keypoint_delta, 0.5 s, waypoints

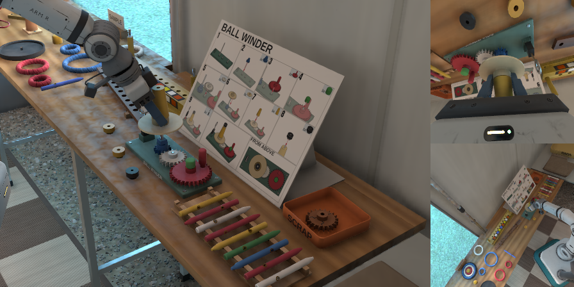R -131 631 1182, 47 87 16, -31 -1 95, 39. Base. Camera 745, 0 51 86, 100 0 0

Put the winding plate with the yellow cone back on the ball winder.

R502541500497501507499501495 B500500500
